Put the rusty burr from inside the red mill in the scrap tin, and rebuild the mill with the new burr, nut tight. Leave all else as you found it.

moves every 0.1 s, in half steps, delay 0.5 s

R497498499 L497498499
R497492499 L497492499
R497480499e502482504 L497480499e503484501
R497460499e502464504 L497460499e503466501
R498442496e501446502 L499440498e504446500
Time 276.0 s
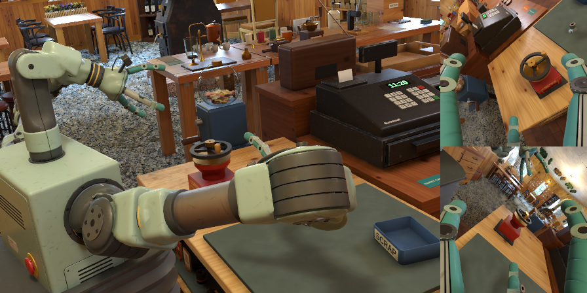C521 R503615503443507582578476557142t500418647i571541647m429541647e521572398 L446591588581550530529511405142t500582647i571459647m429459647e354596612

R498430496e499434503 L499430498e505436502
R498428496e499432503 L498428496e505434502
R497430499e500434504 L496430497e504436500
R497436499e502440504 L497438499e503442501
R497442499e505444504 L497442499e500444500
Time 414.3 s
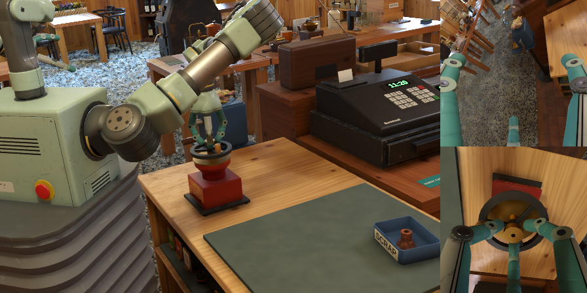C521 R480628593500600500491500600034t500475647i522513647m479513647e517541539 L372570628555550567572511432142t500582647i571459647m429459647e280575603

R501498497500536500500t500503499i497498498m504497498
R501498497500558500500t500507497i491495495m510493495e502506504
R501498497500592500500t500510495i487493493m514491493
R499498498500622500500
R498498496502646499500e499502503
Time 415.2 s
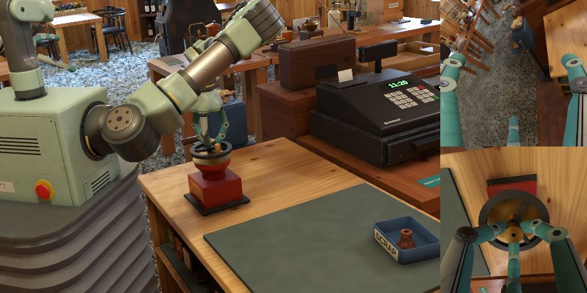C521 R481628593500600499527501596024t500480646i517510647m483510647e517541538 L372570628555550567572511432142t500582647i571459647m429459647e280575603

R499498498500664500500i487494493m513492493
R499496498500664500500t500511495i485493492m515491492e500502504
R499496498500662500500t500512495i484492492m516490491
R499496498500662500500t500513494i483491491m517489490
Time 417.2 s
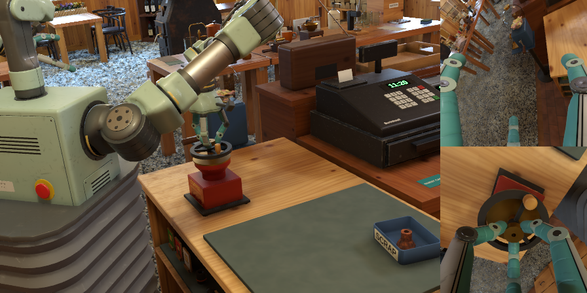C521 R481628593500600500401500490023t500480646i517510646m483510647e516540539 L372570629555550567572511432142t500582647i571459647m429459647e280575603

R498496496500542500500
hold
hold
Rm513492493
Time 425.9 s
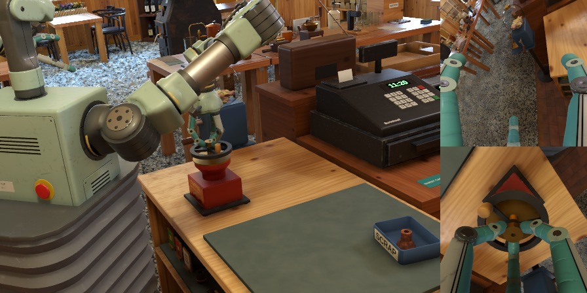C521 R480628593500600500434500575023t500480646i517510646m483510646e517541539 L372570629555550567572511432142t500582647i571459647m429459647e280575603

R501500497500344500500i501500500m499501500
R501498497500342500500t500499500i501500500e500504504
R499498498500342500500
R498498496500342500500i501501500m499500500
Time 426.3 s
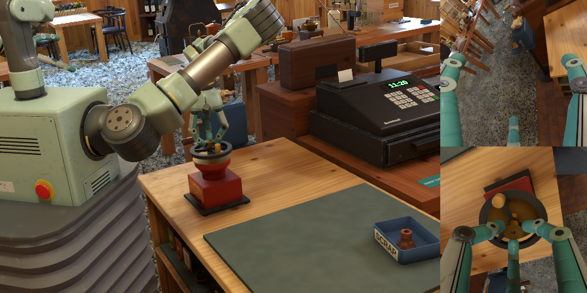C521 R481626593500600500406500535030t500477646i519512646m480511647e517541538 L372570628555550567572511432142t500582647i571459647m429459647e280575603

R501498497500342500500e500504504
R501498497500342500500
R501498497500342500500
R501498497500342500500e503504501
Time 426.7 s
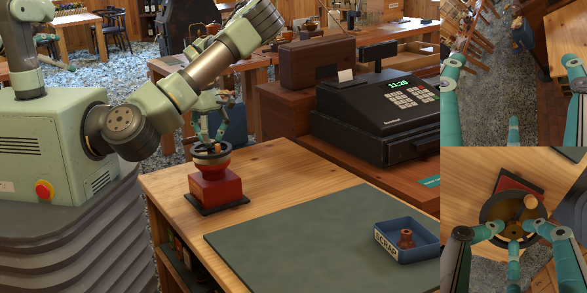C521 R481626593500600500410500456032t500476646i521512646m479512647e517541538 L372570629555550567572511432142t500582647i571459647m429459647e280575603

R501498497500342500500
R500498496500342500500
R501498497500344500500e500504504
R499496498500344500500
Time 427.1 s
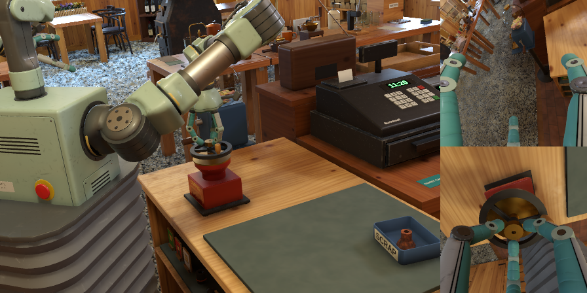C521 R481627593500600500472500404034t500475647i521513646m478512647e517541538 L372570628555550567572511432142t500582647i571459647m429459647e280575603

R499496498500344500500
R501498497500342500500e500504504
R501498497500342500500
R500498496498342501500
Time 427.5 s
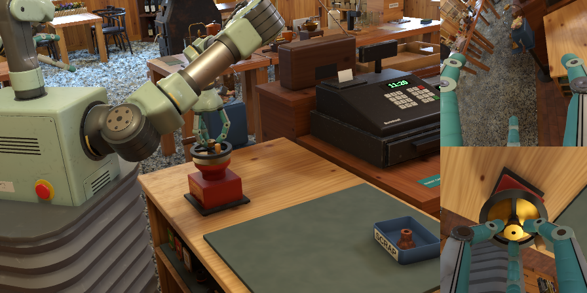C521 R481627593500600500552500415034t500475647i521513646m478512647e517541538 L372570628555550567572511432142t500582647i571459647m429459647e280575603

R501498497498342501500e502506504
R501498497500342500500
R499498498500342500500
R499498498501342502500e499504503
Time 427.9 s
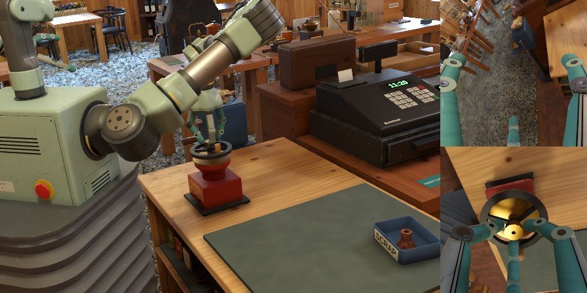C521 R481626593500600500598500480034t500475647i521513646m478512647e517541538 L372570628555550567572511432142t500582647i571459647m429459647e280575603

R499500498500346500500
R501504497500364500500
R501506497500388500500e501508506
R501504497500426500500
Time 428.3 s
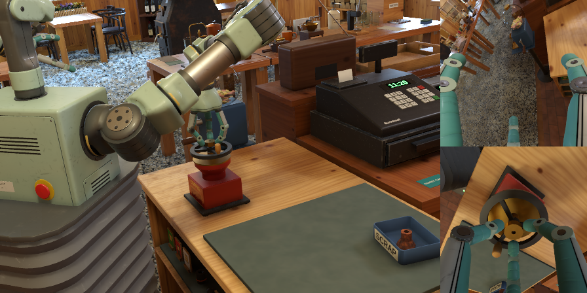C521 R481627593500600500574500567034t500475647i521513646m478512647e517541538 L372570628555550567572511432142t500582647i571459647m429459647e280575603

R500502496500458500500
hold
hold
hold
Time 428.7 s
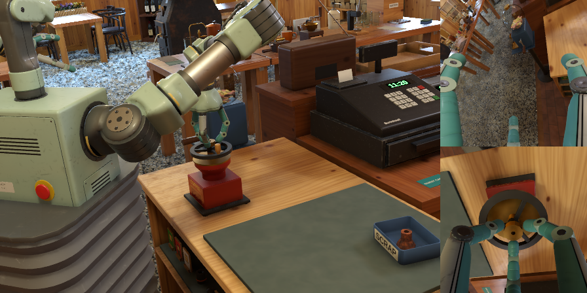C521 R481627593500600500516500599034t500475647i521513646m478512647e517541538 L372570628555550567572511432142t500582647i571459647m429459647e280575603

hold
R499498498500504500500t500504500i497498500m504498500
R500498500500508500500t500505500i496497500
R501498497500512500500t500505500m505498500
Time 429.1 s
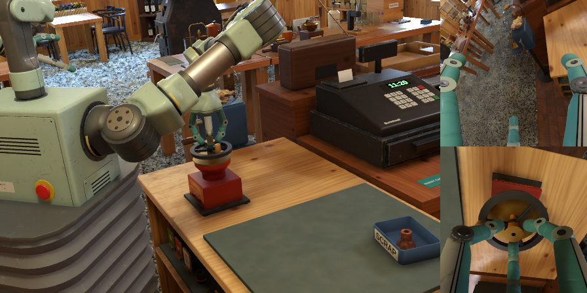C521 R481628592500600500491500600034t500475647i521513646m478512647e517542538 L372570629555550567572511432142t500582647i571459647m429459647e280575603

R501498497500518500500t500505500i496497500m505497500
R501498497500536500500t500502499i497499499m503498499
R501498497500558500500t500507497i491495496m508494496
R499498498500592500500t500511494i485492491m514490491e502506504
R499498498500622500500t500513494i483491491m516489491
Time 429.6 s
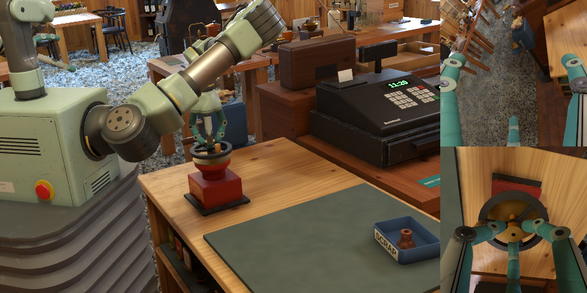C521 R480628593500600500493500600027t500479647i519511647m481511647e517542538 L372570628555550567572511432142t500582647i571459647m429459647e280575603

R499498498500646500500m515490491
R501496497500656500500i485492492e502504504
R501496497502662499500
R499496498502662499500
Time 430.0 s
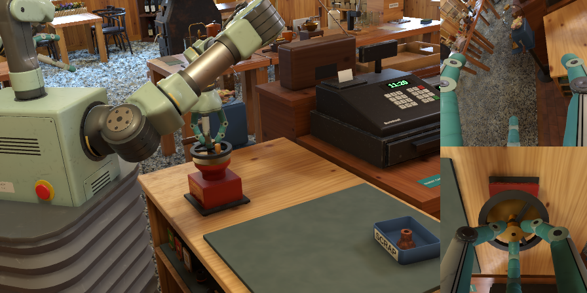C521 R481628593500600500519500598024t500480646i518510646m483510647e517542538 L372570629555550567572511432142t500582647i571459647m429459647e280575603

R499496498502664499500e501504502
R499496498500662500500
R499496498500664500500m514489492
R499496498500664500500e500504504
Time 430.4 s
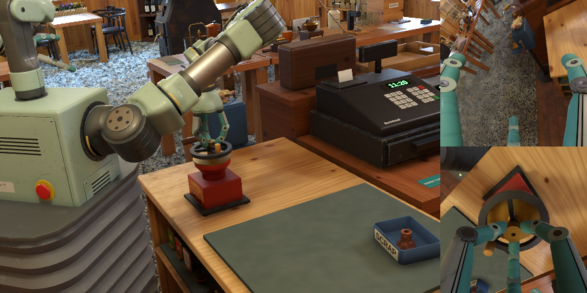C521 R481628593500600499582500557023t500481646i517510646m484510646e517542538 L372570628555550567572511432142t500582647i571459647m429459647e280575603

R499496498500664500500
R499496498500662500500
R499498498500662500500e500502504
R499496498499662498500
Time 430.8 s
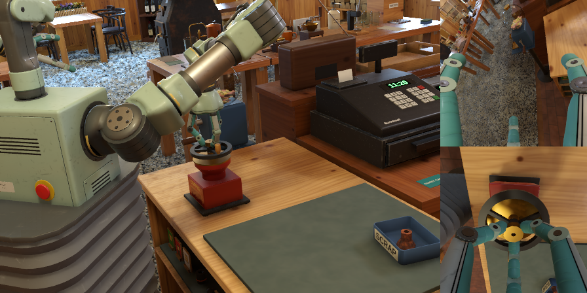C521 R481628593500600500599500486023t500481646i517510646m484511646e517542538 L372570628555550567572511432142t500582647i571459647m429459647e280575603

R499496498499664498500e500504504
R499496498499664498500
R499498498502664499500
R499496498502664499500e501504502
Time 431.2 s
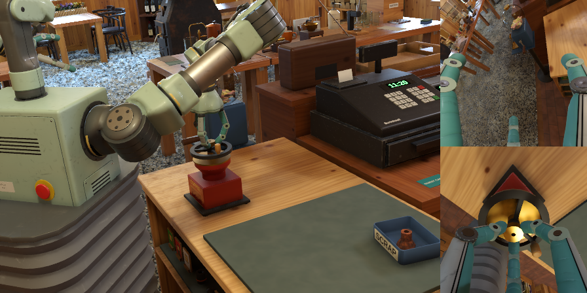C521 R481628593499600500554500416023t500481646i517510646m483510646e518543538 L372570628555550567572511432142t500582647i571459647m429459647e280575603

R499496498500664500500i485491492m513488491
R499496498500664500500
R499496498500662500500e500504504
R501496497500662500500
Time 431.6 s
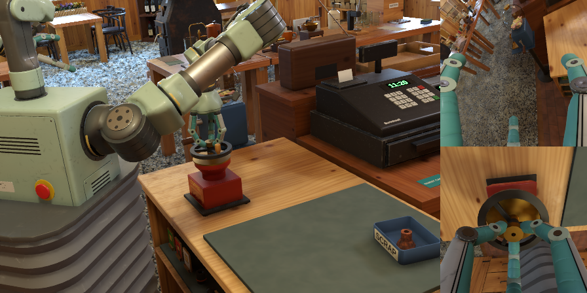C521 R481628592500600499472499404023t500481646i517510646m483510646e518543539 L372570628555550567572511432142t500582647i571459647m429459647e280575603

R501496497500662500500
R501496497500660500500e502506504
R501496497500642500500
R501496497500618500500
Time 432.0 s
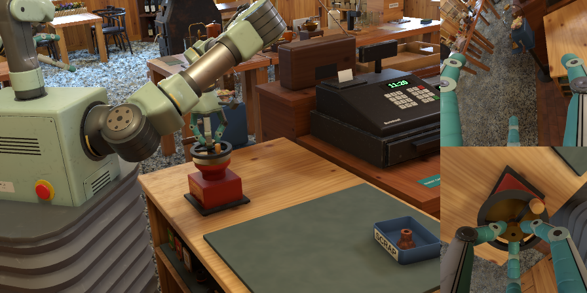C521 R481628592500600500409500459023t500481646i517510646m483510646e518543538 L372570628555550567572511432142t500582647i571459647m429459647e280575603

R501496497500578500500
hold
R501496497500518500500
hold
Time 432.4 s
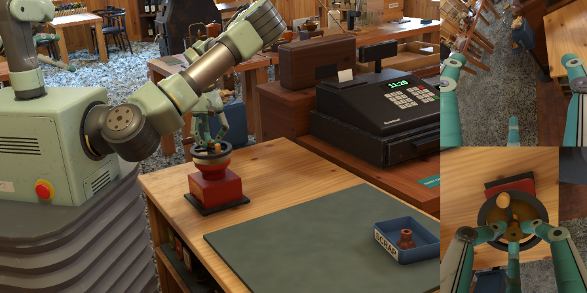C521 R480628593500600500413500549023t500481646i517510646m483510646e518543538 L372570629555550567572511432142t500582647i571459647m429459647e280575603

hold
hold
R501494497500494500500t500510496i489493495m510491495
R501490497500482500500t500503499i496498499m503497499
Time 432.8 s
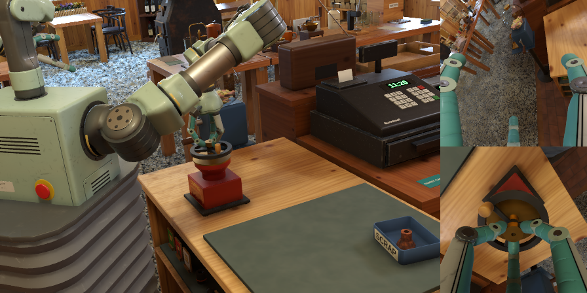C521 R481628593500600500433500574023t500481646i517510646m483510646e518543538 L372570629555550567572511432142t500582647i571459647m429459647e280575603

R501488497500444500500t500499500i501500500m499500500
R501488497500402500500t500498500i502501500m499501500e500500500
R501490497500370500500t500497499i503501499m498502499e500502500
R501494497501352502500e501504502
R499496498500346500500
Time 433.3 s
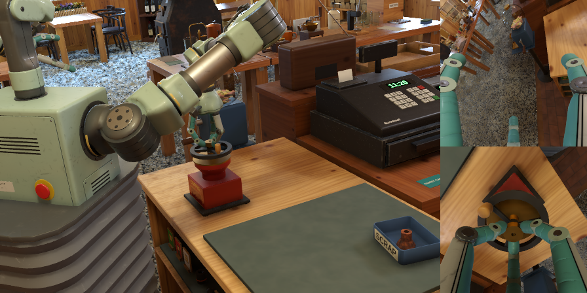C521 R481628593500600500434500575023t500481646i517510646m483510646e518543538 L372570629555550567572511432142t500582647i571459647m429459647e280575603

R499498498500344500500t500499500
R498498496500344500500m499500500e498502505
R500498496500342500500t500499501
R500498496500342500500i501500501m499500501
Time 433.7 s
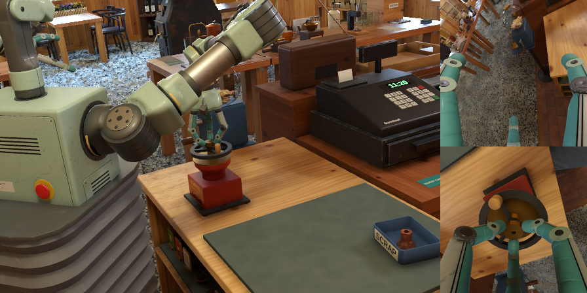C521 R481627593500600500410500544028t500477647i519511646m481511646e518542538 L372570628555550567572511432142t500582647i571459647m429459647e280575603

R501498497500342500500m499501501e501504502
R501498497500344500500
R501498497501344502500
R501498497501344502500
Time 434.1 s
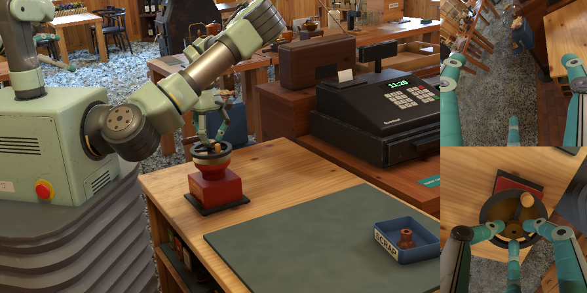C521 R481627593500600500406500465031t500476646i521512646m480512646e517542538 L372570629555550567572511432142t500582647i571459647m429459647e280575603

R501496497500342500500e500502504
R499496498500342500500
R499498498500342500500
R499498498500344500500e500504504
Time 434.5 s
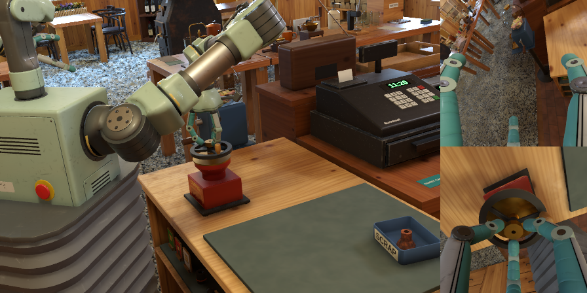C521 R481627593500600500462500408033t500475647i522512647m479513647e517542538 L372570628555550567572511432142t500582647i571459647m429459647e280575603

R501498497500344500500
R501498497500344500500
R500500496500346500500
R500504496501362502500e500506504
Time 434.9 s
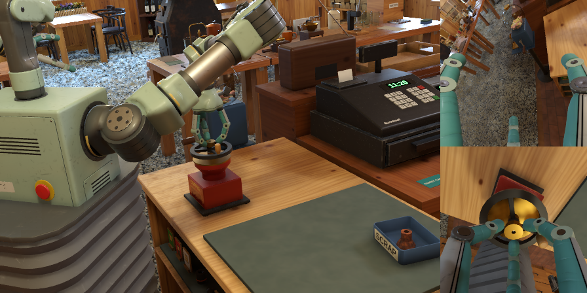C521 R481626593500600500542500409033t500475647i522512647m479513647e517542538 L372570628555550567572511432142t500582647i571459647m429459647e280575603

R500506496501388502500
R501506497500426500500
R501502497500458500500
hold
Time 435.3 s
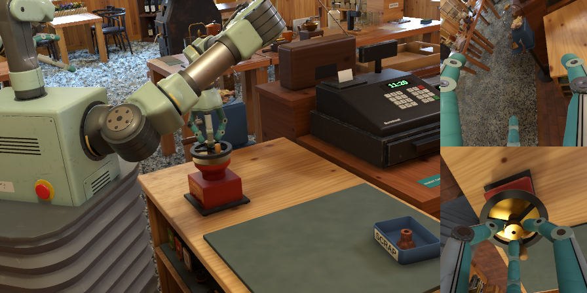C521 R481627593500600500595500469033t500475647i522512647m479513647e517542538 L372570629555550567572511432142t500582647i571459647m429459647e280575603

hold
hold
hold
R501498497500504500500t500505500i496498500m504497500
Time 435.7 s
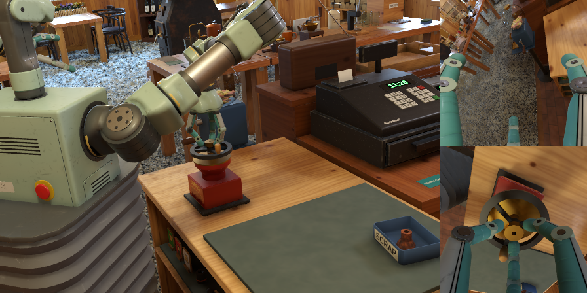C521 R480627592500600500595500532033t500475647i522512647m479513647e517542538 L372570628555550567572511432142t500582647i571459647m429459647e280575603

R501498497500508500500i495497500m505497500
R499498498500512500500t500506500i495497500m505497500
R499498498500518500500t500501500i495497500m505497500
R499498498500536500500t500504498i495498498m505497498
R502498499500558500500t500509496i489494494m511493494e502506504
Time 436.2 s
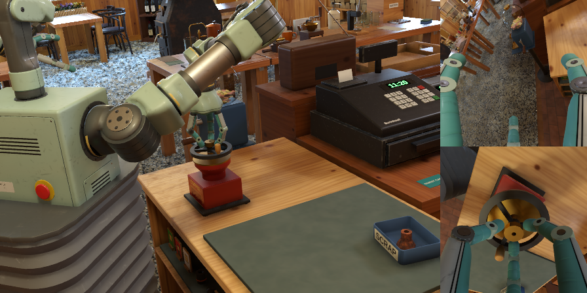C521 R481628592500600500592500540033t500475647i522512647m479513647e517542538 L372570628555550567572511432142t500582647i571459647m429459647e280575603

R501498497500592500500t500514493i484491490m516490490
R501498497500622500500t500514494i483491491m516489490
R499498498502644499500i483492491e502506504
R501496497502654499500t500510496i488495494m511492494
